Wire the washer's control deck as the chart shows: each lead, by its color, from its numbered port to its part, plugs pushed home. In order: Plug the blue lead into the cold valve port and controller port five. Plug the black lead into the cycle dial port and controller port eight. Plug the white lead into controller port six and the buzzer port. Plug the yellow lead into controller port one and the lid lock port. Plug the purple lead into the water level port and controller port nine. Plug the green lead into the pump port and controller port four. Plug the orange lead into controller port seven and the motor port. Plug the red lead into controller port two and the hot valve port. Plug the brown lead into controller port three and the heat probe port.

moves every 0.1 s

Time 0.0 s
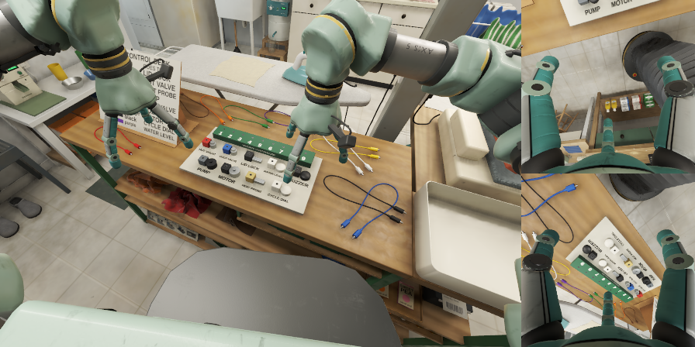C551 R525589332500600500401500512142t500418647i571541647m429541647e590540308 L439579333500600500599500488142t500582647i571459647m429459647e380539301

R501499499 L501499499
hold
hold
L501498498
hold
L501498498
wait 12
R501500497t500501500i499500500m501500500 Lt500499500i499501500m501501500
R504505494500498500500t500509500i492496500m508496500 L501497499t500491500i492505500m508505500
R508512488500496500500t500512500i490494500m510494500 L501496499t500488500i490506500m510506500
R515524479500492500500t500511500i491494500m509494500 L501494499t500489500i490505500m510505500
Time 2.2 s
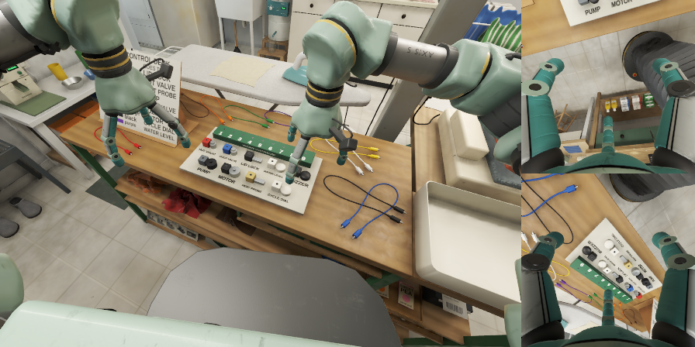C551 R526591330500600500401500510131t500427647i563537647m437537647e592541308 L439578333500600500599500488130t500574647i564464647m436464647e380538301

R521535471500488500500t500507499i491495499m509495499 L501494498t500492500i490505500m510505500
R526544464500485500500t500506500i491495500m509495500 Lt500494500i490505500m510505500
R528548462500484501500t500505500i491495500m509495500 Lt500495500i491506500m509506500
R527550461500484501500t500506500i490494500m510494500 Lt500495500i491506500m509506500
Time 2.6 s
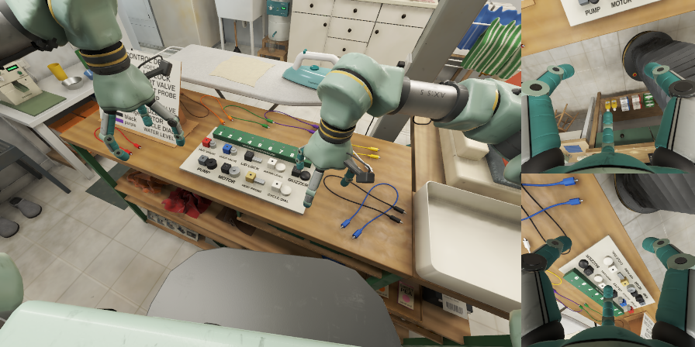C551 R533604320500600500400500495108t500436647i552530647m448530647e601551303 L439577333500600500599500488106t500564647i552470647m448470647e380538301

R526549462500485500500t500507500i490494500m510494500 Lt500493500i490506500m510506500
R521545468500487500500t500508500i490494500m510494500 Lt500492500i490506500m510506500
R516539476500491500500t500508500i490494497m510494497 L501499499t500491500i490506500m510506500
R509529486500494500500t500508500i490494493m510494493 Lt500492500i490506500m510506500
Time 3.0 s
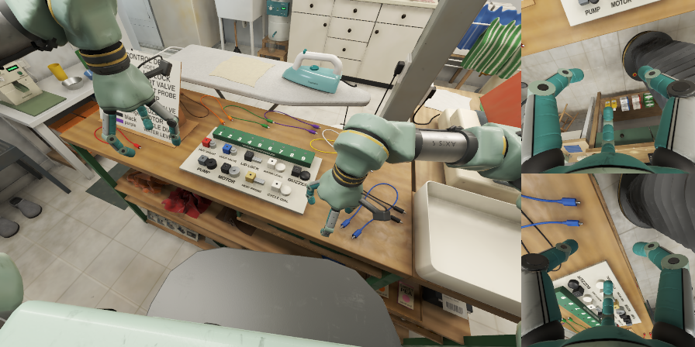C551 R541620309500600500402500479082t500445647i540523646m460523646e610561297 L439577333500600500599500488082t500555647i540477647m460477647e380538301

R505519493t500508500i490494489m510494489 Lt500492500i489506500m511506500
R502509497t500509499i489494489m511494489 Lt500491500i489506500m511506500
Rt500512493i490494493m510494493 Lt500489500i489506500m511506500
R500500499t500512490i495497497m505497497 Lt500488500i495503500m505503500
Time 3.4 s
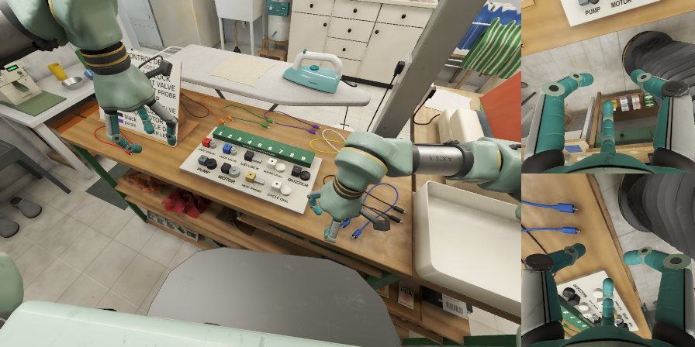C551 R542625308500600500403500477053t500457645i526515634m474515634e611564295 L439577333500600500599500488055t500543647i527484647m473484647e380538301

Rt500512488 Lt500487500i495503500m505503500
Rt500511492i497498499m503498499 Lt500487500i496502500m504502500
Rt500508496 Lt500496499i493504498m507504498
Rt500503501i497498499m503498499 Lt500489496i483510493m517510493
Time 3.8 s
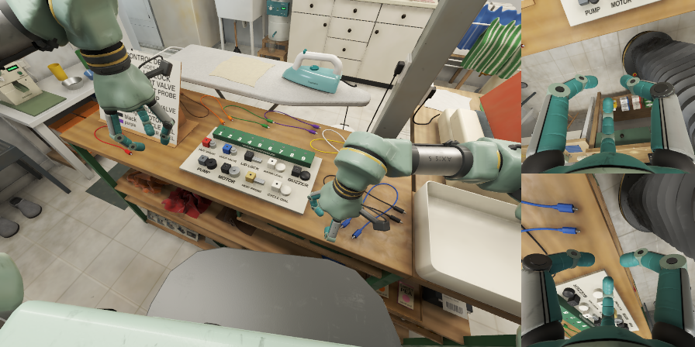C551 R542625308500600500403500477037t500472633i522513633m478513633e611564296 L439577333500600500599500488036t500529647i521488647m479488647e380538301

Rt500501501i490494495m510494495 Lt500496499i496502499m504502499
R501498498t500498499i500500501m500500501 L501497498t500491498i493504497m507504497
Rt500504498i500500501m500500501 Lt500502502i509495503m491495503
Rt500503499i505503502m495503502
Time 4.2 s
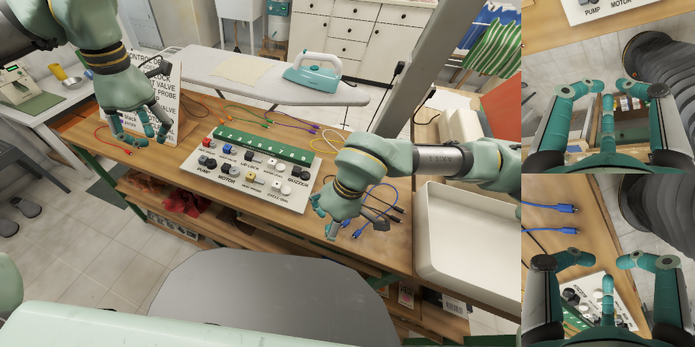C551 R542625308500600500403500477031t500473633i519511632m481511632e611564295 L439577333500600500599500488019t500521645i514492644m486492644e380538301

Rt500502500 L501498498
Ri502501500m498501500
hold
hold
B503500496
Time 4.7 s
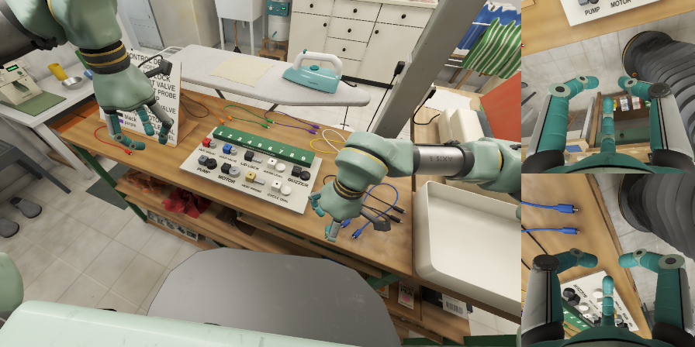C551 R542625308500600500403500477034t500475633i522512632m478512632e611564295 L439577333500600500599500488033t500525647i521488646m479488646e380538301

B513498486
B526496472
B535494463
B536494461
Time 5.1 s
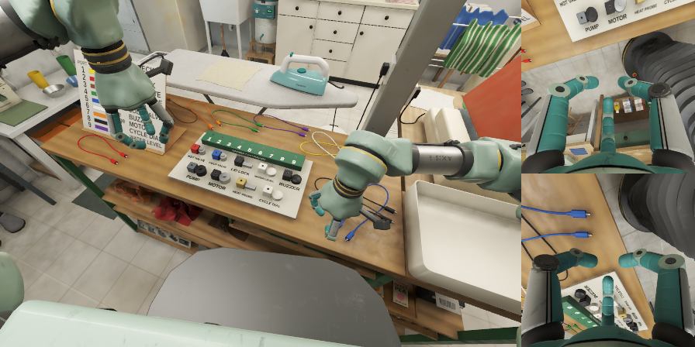C551 R543625309500600500403500477034t500475633i522512632m478512632e612564297 L440577334500600500599500488033t500525647i521488646m479488646e382538303

B530495468
B517497481
hold
hold
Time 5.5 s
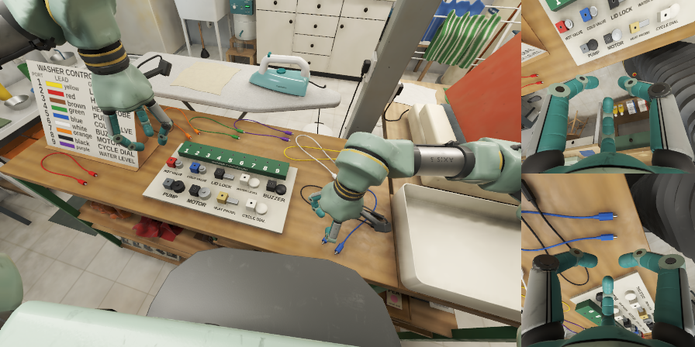C552 R541625306500600499403499477034t500475633i522512632m478512632e610564292 L439577331500600499599500489033t500525647i521488646m479488646e379537297

hold
hold
hold
hold
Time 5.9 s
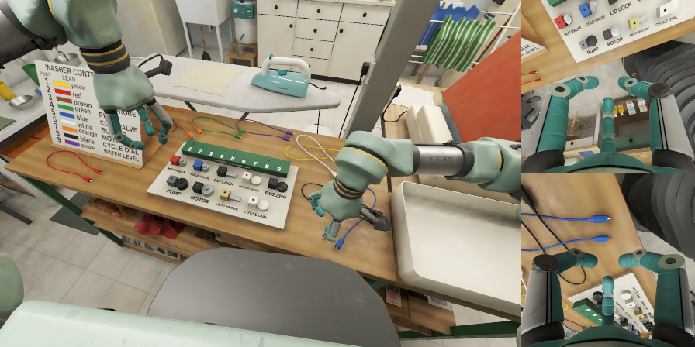C551 R542625308500600500403500477034t500475633i522512632m478512632e611564296 L440577333500600500599500488033t500525647i521488646m479488646e381538302

hold
hold
hold
hold
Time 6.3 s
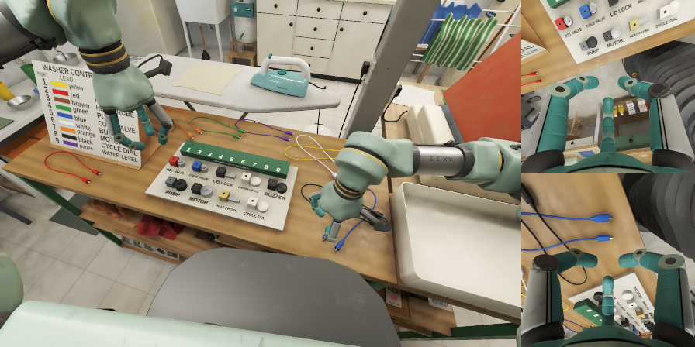C551 R542625307500600500403500477034t500475633i522512632m478512632e611564295 L439577333500600500599500489033t500525647i521488646m479488646e380538301

hold
hold
hold
hold
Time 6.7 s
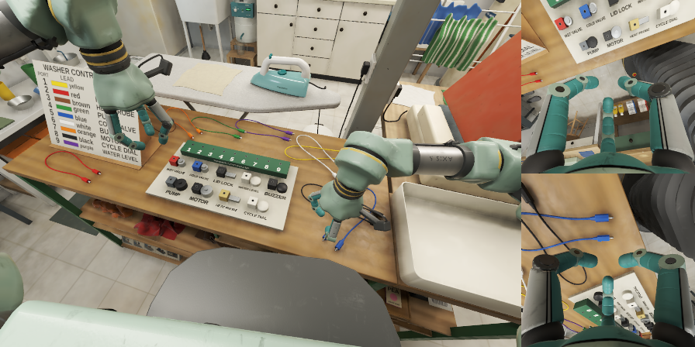C551 R542625308500600500403500477034t500475633i522512632m478512632e611564295 L439577333500600500599500488033t500525647i521488646m479488646e380538301

hold
hold
hold
R501505497 L509502500500500497500
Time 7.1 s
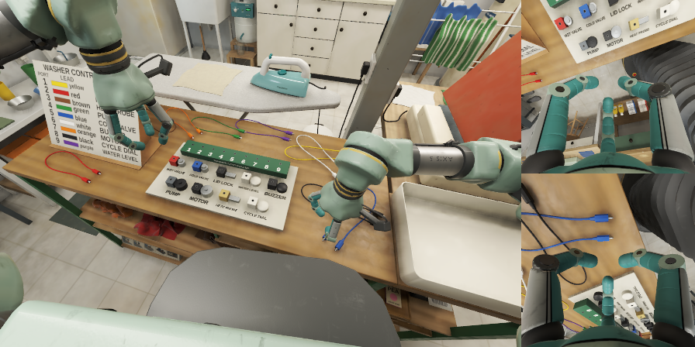C551 R542625308500600500403500477034t500475633i522512632m478512632e611564295 L439577333500600500599500488033t500525647i521488646m479488646e380538301

R502514495 L519507501499500492500
R504527492 L537514504498500486500
R505536490500501500500 L551521506498500480500
R505540490 L563526508497500475500
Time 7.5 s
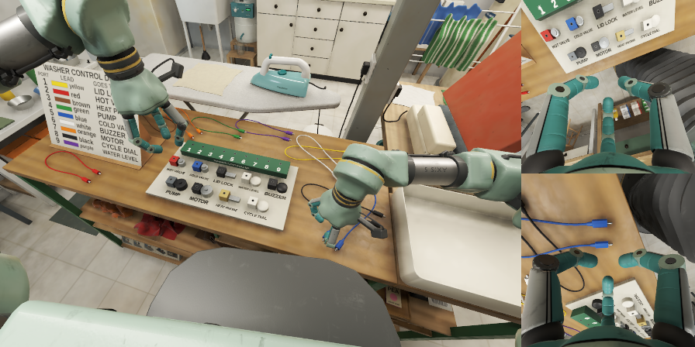C551 R543633306500600500403500477034t500475633i522512632m478512632e612569294 L450581334513599498598487488034t500525647i521488646m479488646e383544305

R504538492 L569529509497500472500
R503532495501501500500 L572530509497500471500
R501525498501502500500t500501500 L573531509497500470500
R501518499501507500500t500503499i497498499m503498499 L571530508497499471500
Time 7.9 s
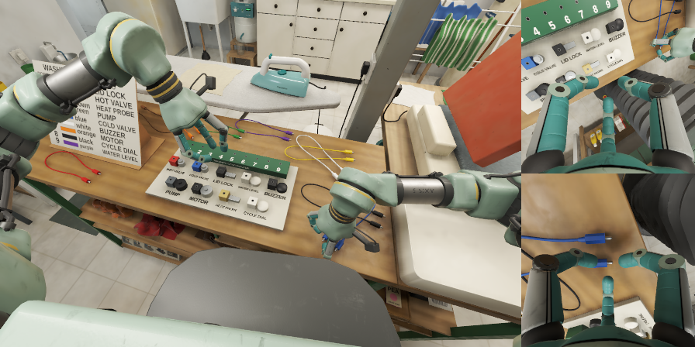C551 R544644304500600500402500478034t500475633i522512632m478512632e612577291 L474591338543590495589456489034t500525647i521488646m479488646e390562310

R500512499500513500500t500501500i500501500m500501500 L567529508497499472500
R499506500500522500500t500502499i497499499m503499499 L556524507498499477500
R499502500500529500500t500502501i498499501m502499501 L543518505499500482500
R499500500500530500500t500504501i496498501m504498501 L526510502500500489500
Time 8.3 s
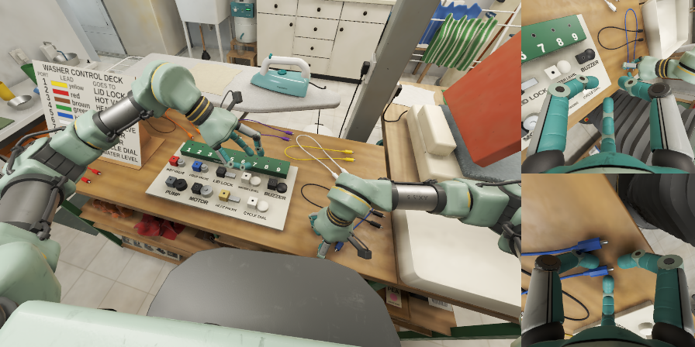C551 R543648304500600500400500499029t500478632i519511632m481511632e611581289 L494599340566574492574433492034t500525647i521488646m479488646e398579312

R499499499500526500500i497498501m503498501 L512504500500500494500e509516499
R499499499500517500500t500504500i496497500m504497500
R499499499500509500500t500504500i495497500m505497500
R499500500501504500500t500504500i495497500m505497500 L500499499
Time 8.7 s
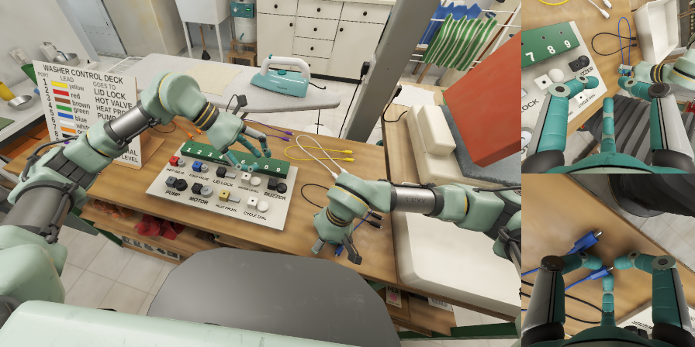C551 R543648304500600500403500523019t500483633i515509633m485509633e611584288 L497601341570571492570429492034t500525647i521488646m479488646e400583311

Rt500504500i495497500m505497500
Rt500499500i495497500m500500499
Rt500501498i498499498m503498498
R500500499t500503497i496498496m505497496
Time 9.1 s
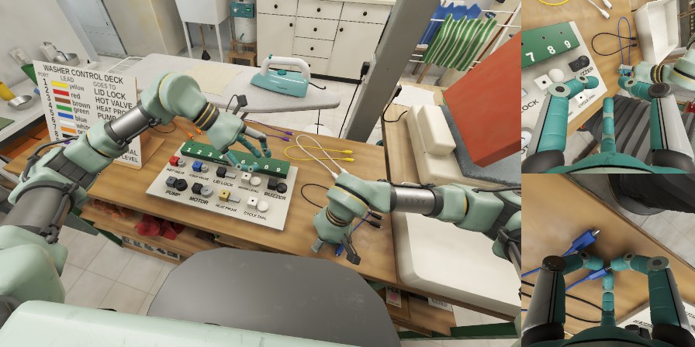C551 R543648305500600500403500525013t500483633i511506633m487508633e611584288 L497601341570571492570429492034t500525647i521488646m479488646e400583311

R501497499t500506496i495497495m508495495
R500489498
R501479499500499500500i496497498
R502468501500495502500m505495496
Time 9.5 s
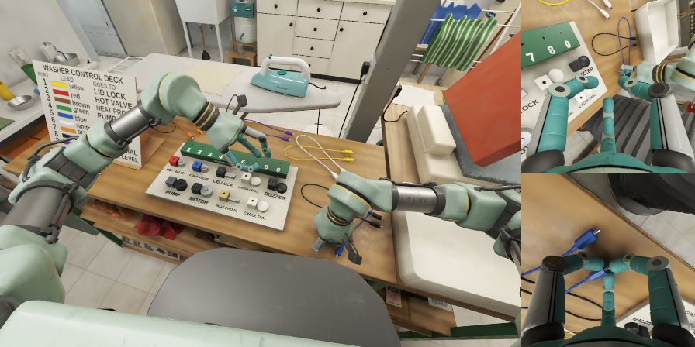C551 R543646304500600500403500525010t500484632i510505631m489507632e611583289 L497601341570571492570429492034t500525647i521488646m479488646e400583311

R506461504500490504500e511472501
R511461507502480507500i496498498
R515467510503473509500
R513479508503477508500
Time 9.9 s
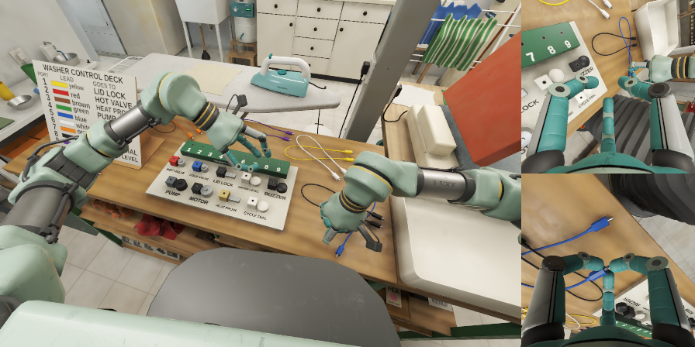C551 R546634307494600501400493506010t500484632i510506631m489507632e617574287 L497601341570571492570429492034t500525647i521488646m479488646e400583311

hold
R502496501500495502500
Ri497497498m504494496
hold
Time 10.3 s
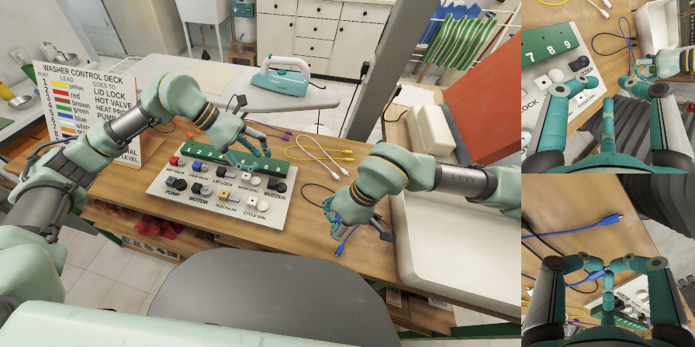C551 R547631308489599501401489494010t500484632i510505631m489507632e620572284 L497600341570571492570429492034t500525647i521488646m479488646e399583311

hold
hold
R508492505503486504500
R516485511506471509500
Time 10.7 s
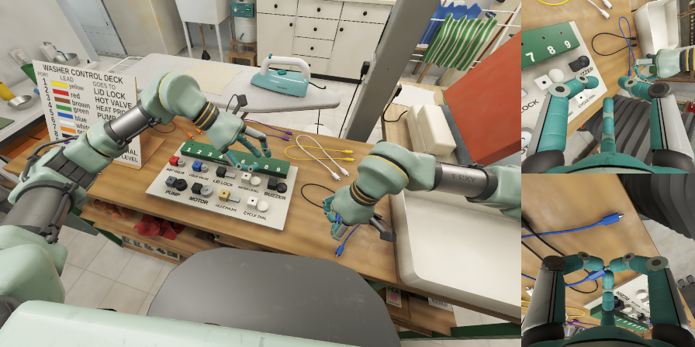C551 R548631308488599501401488491010t500484632i510505631m489507632e621571284 L497601341570571492570429492034t500525647i521488646m479488646e400583311

R523479517510460513500
R524479517512456515500
R525481518514456515500
R524483518516457514500 L501499499
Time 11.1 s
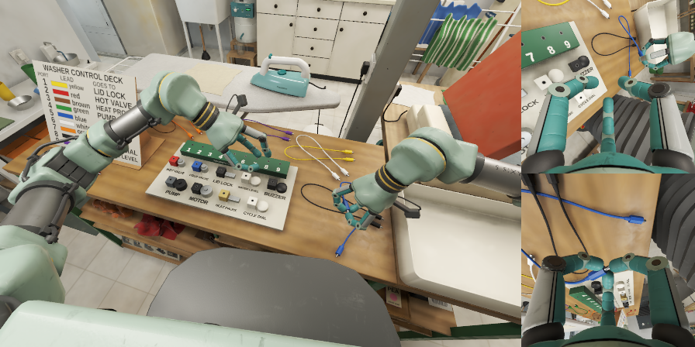C551 R555624314471596503420478445010t500484632i510505631m489506632e630566273 L497600341570571492570429492034t500525647i521488646m479488646e399583311

R524488519519458514500 L503499499
R523492518521458514500 L508499498
R524495518523459513500t500506497i498498499m505493496 L521499496
R524496518524460513500 L536499494
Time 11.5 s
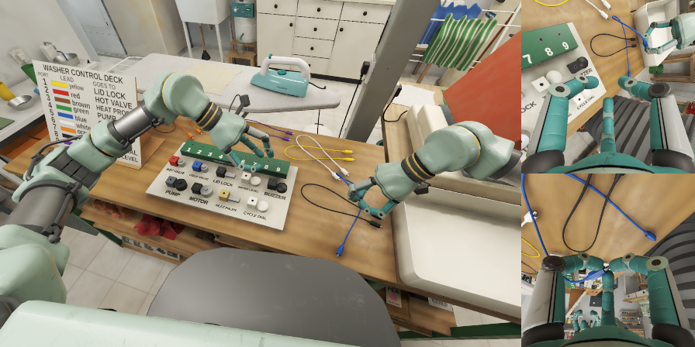C551 R563621321454589505459484410010t500484632i510505631m489506632e635565264 L500601341570571492570429492034t500525647i521488646m479488646e402583312

R524496518526462512500 L553499493
R524497518528463512500 L563499492
R523497517529465512500 L569499491
R522497516528468511500 L571498490
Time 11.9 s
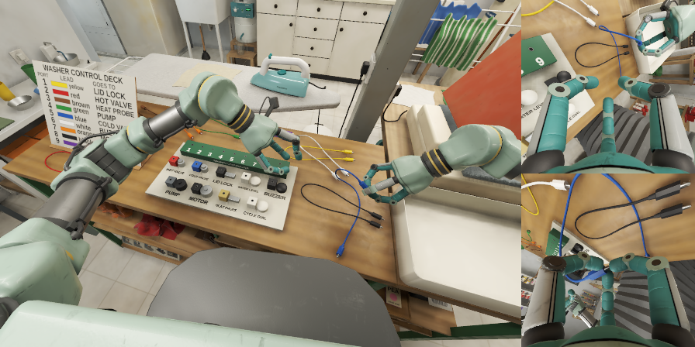C551 R570620327439579508502511401011t500484632i510505632m488506632e636567259 L519601338570571491570429492034t500525647i521488646m479488646e417584319

R516497513524474509500 L571498490
R511497509518481506500 L570498490
R505497504511489503500 L568498491e566500507
L563498491
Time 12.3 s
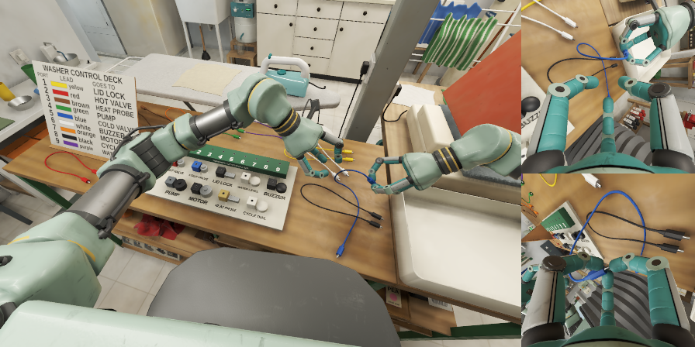C551 R575619331430571508524534409011t500484632i510505632m488506632e636569259 L543601335570571491571430492034t500525647i521488646m479488646e438583324

L551499492
L537498494
L520499496
hold
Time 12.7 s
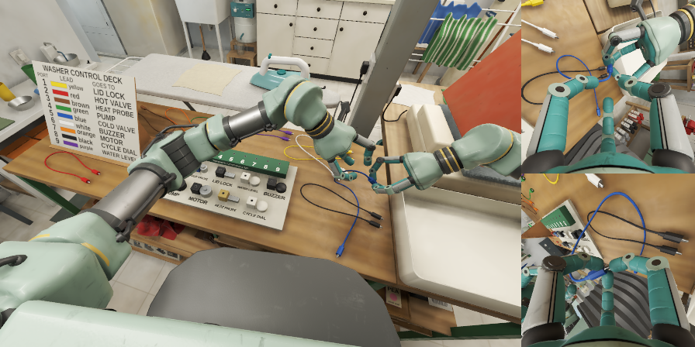C551 R575619331430571508525536410011t500484632i510505632m488506632e635569259 L558601334570571492571430492034t500525647i521488646m479488646e452583324

hold
hold
hold
R499499499t500506495i499498499 L499498499
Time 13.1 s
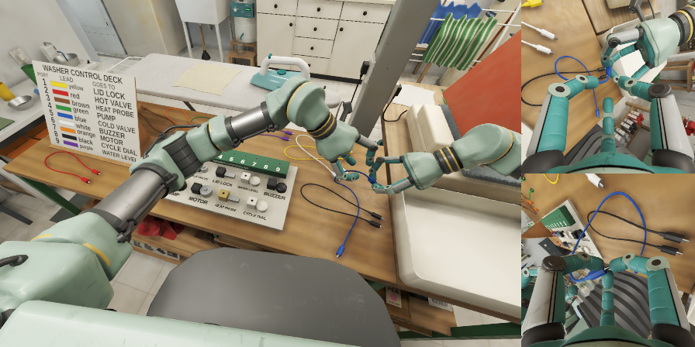C551 R575619331430571508525536410011t500484632i510505632m488506632e636569259 L559601334570571492570429492034t500525647i521488646m479488646e453583324

hold
hold
hold
hold
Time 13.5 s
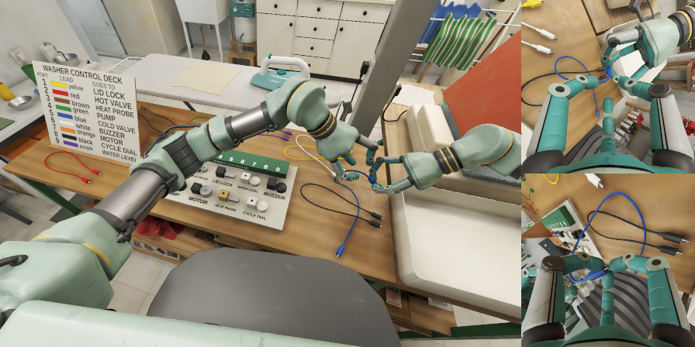C551 R575619331430571508525536410011t500484632i510505632m488506632e636569259 L559601334570571492570429492034t500525647i521488646m479488646e453583324

hold
R498498499 L498498499
R497498499 L497498499
hold
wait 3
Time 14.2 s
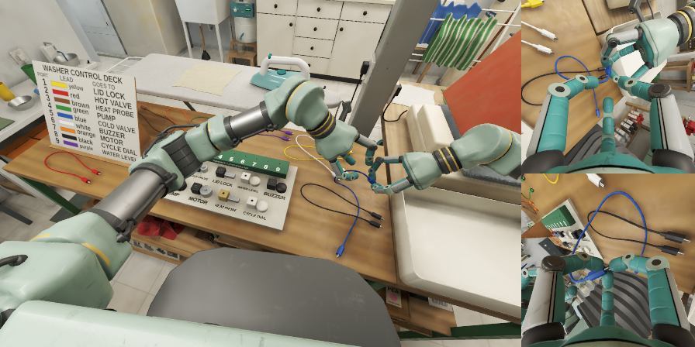C551 R574619332430571508525536410011t500484632i510505632m488506632e636569259 L558600334570571492570429492034t500525647i521488646m479488646e452583324

L505497498
L512496496501499500500
L523498495
L529502494
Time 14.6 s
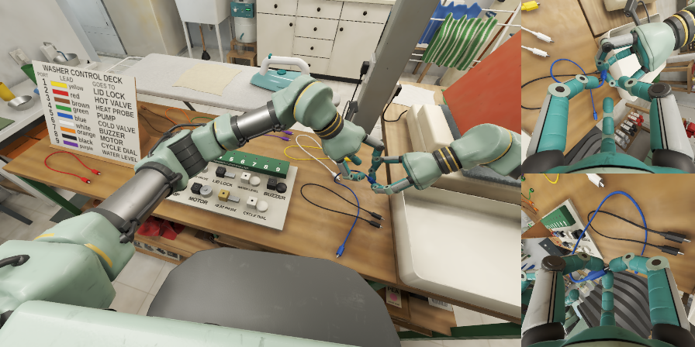C551 R574619331430571508525536410011t500484632i510505632m488506632e636569259 L563600333570571493570430492034t500525647i521488646m479488646e456582324

L527510494501499500500
L518516496t500497500i498501500m502501500
L505521498t500495498i494503498m506503498
L497522499t500497500i498501500m502501500
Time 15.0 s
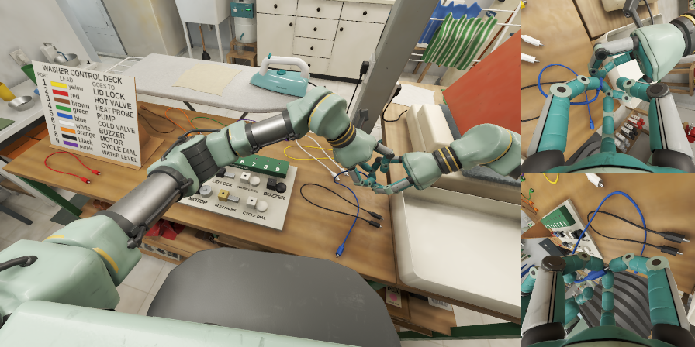C551 R574619332430571508525536410011t500484632i510505632m488506632e635569259 L569606332570571494571430492026t500522646i518489645m482489645e462584322

L495521500t500495498i494503498m506504498
L498518499t500489496i487507494m513507494
L503513499t500497501i498501501m502501501
L505508498t500500502i501500503m499499503
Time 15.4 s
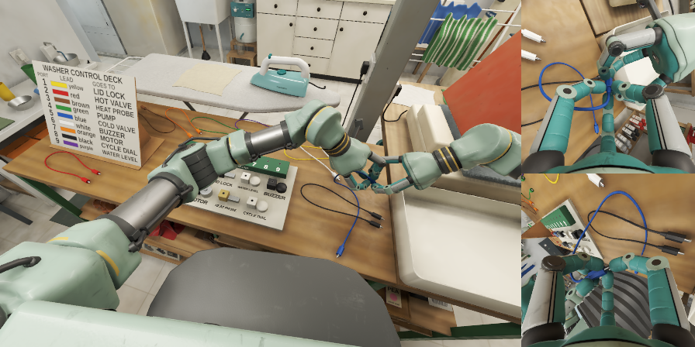C551 R574619332430571508525536410011t500484632i510505632m488506632e636569259 L569612332570571494571430492013t500516645i512493644m488493644e461588321

L505503498t500506503i502499504m498499504
L502501498i498501502m502501502
Rt500506497i500498500m506494495 Li496502500m504502500
Li495503500m505503500
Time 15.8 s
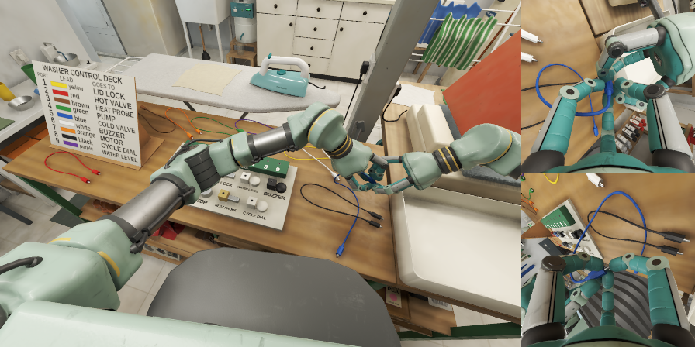C551 R574619332430571508525536410011t500484632i511505632m489506632e635569259 L570613332570571494571430492015t500520647i512493647m489493647e462588320

Li495503500m505504500
Lt500498499i498501499m502501499
Lt500488495i486508491m514508491
Lt500479489i475514480m524514480
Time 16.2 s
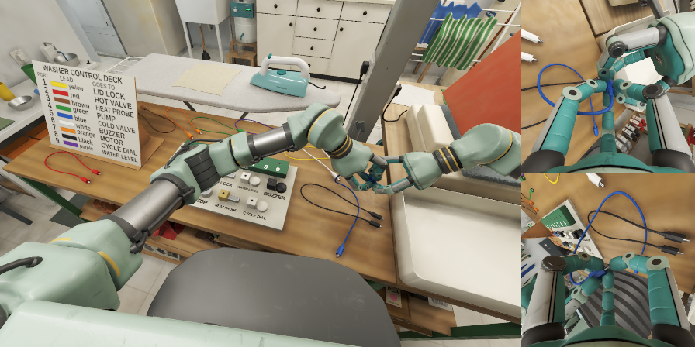C551 R574619332430571508525536410011t500485632i511504632m489507632e635569259 L570613332570571494571430492008t500516645i509495646m492495646e462589320

Ri498499499m505493495 Lt500476486i470518473m530517473
L499498499m529517475
Lt500478487i471517475m528517476
hold
hold
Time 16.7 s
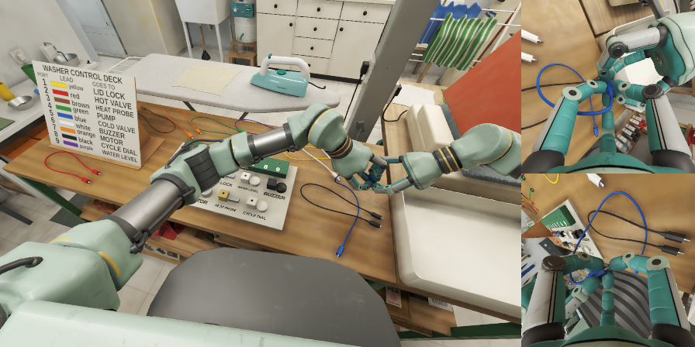C551 R574619332430571508525536410011t500484632i511504632m489506632e635569259 L570613332570571494571430492006t500515645i508495646m493495645e462589320

Lt500489495i484510490m515509490
Lt500501500i500501500m501500500
Lt500501500i501499500m499499500
Lt500502500i502499500m498499500
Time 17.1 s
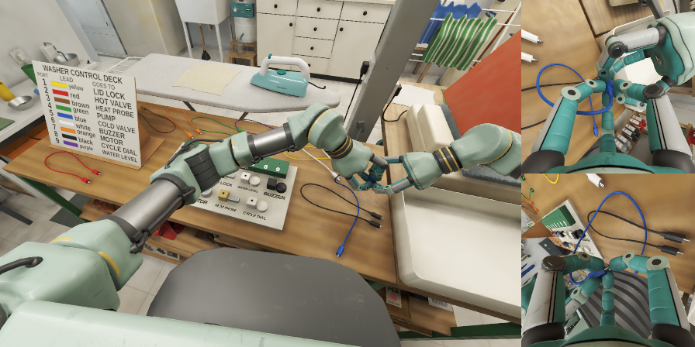C551 R574619332430571508525536410011t500484632i511504632m489506632e635569259 L570613332570571494571430492011t500517645i510493647m491493646e462588320

Lt500503500i502499499m497499499
Lt500509500i510495499m489495499
Lt500508501i512494500m488494500
Lt500504501i509496501m491495501
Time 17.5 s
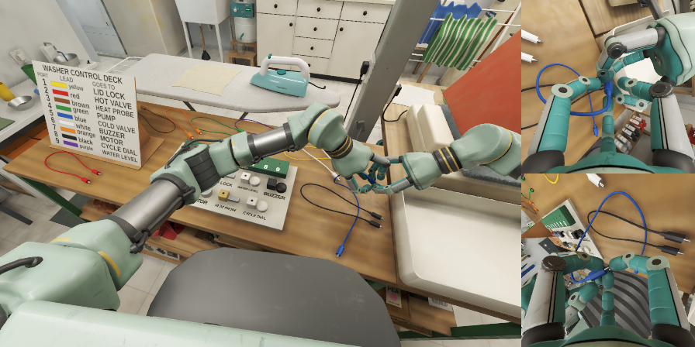C551 R574619332430571508525536410011t500484632i511504632m489506632e635569259 L570613332570571494571430492031t500525646i520488646m481489646e462588320

Lt500500501m496498501
Ri497499498m505493496
hold
hold
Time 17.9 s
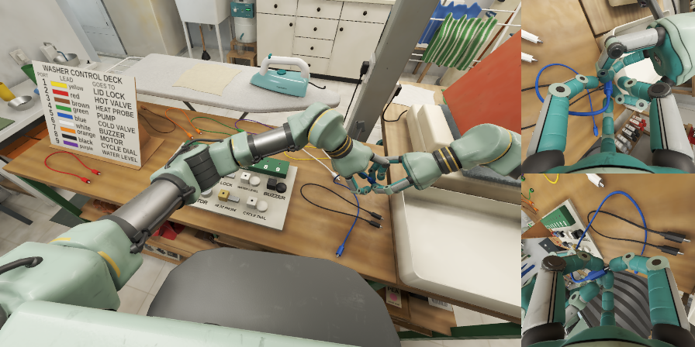C551 R574619332430571508525536410011t500484632i510505632m489506632e635569259 L570613332570571494571430492033t500525646i522488647m479488646e462588320

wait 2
L498498499
L497497499
L493493500
L487486500e492498502
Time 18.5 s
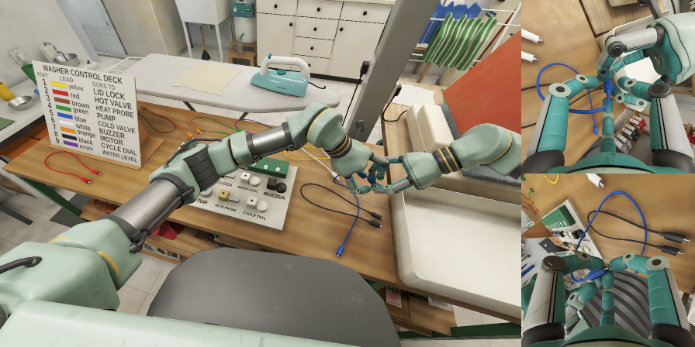C551 R574619332430571508525536410011t500484632i510505632m489506632e635569259 L569612332570571494571430492033t500525646i522488647m479488646e462588320

L479478501
L472471501
L470470501
L474474501
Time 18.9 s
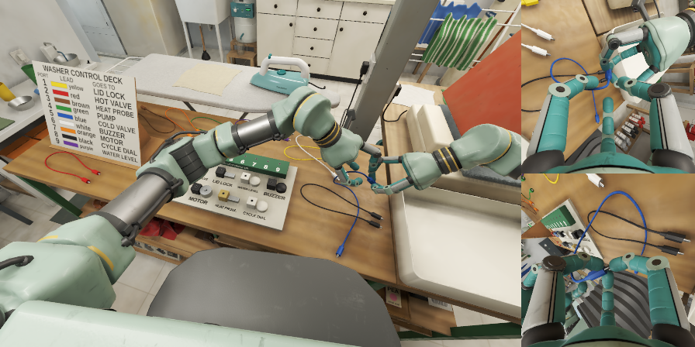C551 R574619332430571508525536410011t500484632i510505632m489506632e636569259 L561604333570571494571430492033t500525646i522488647m479488646e455586323

L483482500
hold
L497496499
hold
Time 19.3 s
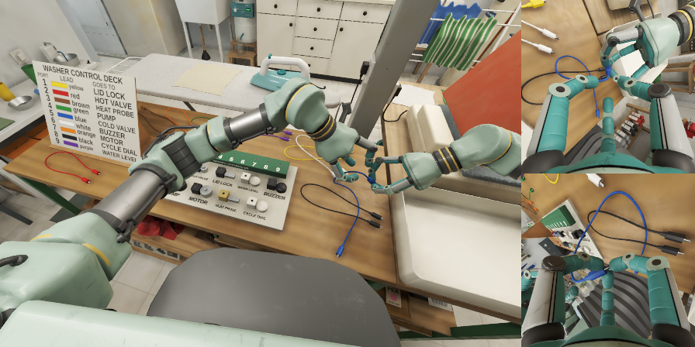C551 R574619332430571508525536410011t500484632i510505632m489506632e636569259 L558601333570571494571430492033t500525646i522488647m479488646e452583324

hold
hold
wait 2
L505497498
L513496497
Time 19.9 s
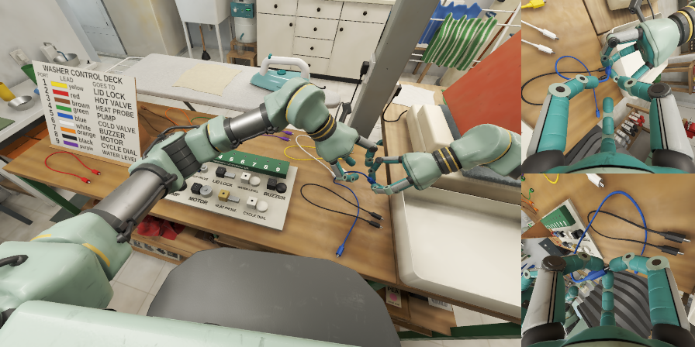C551 R574619331430571508525536410011t500484632i510505632m489506632e636569259 L559601333570571494571430492033t500525646i522488647m479488646e452583324

L524497496501500499500
L530501495
L527509495
L518516496t500497500i497501500m502501500
